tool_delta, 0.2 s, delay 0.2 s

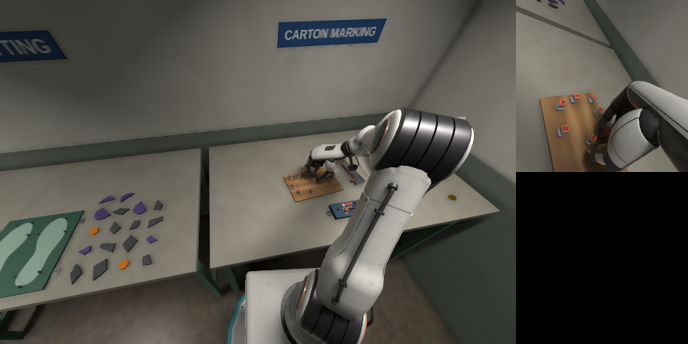R 279 661 584, -1 100 1, -84 -2 54, 20, tips 22 37 177, 22 95 179, 9 62 106, -14 57 94, -30 55 85. Base. Camera 729, 0 74 67, 100 0 0

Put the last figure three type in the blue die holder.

R500500513500500500492t500505500i500493500m500499500r499500500l500500500
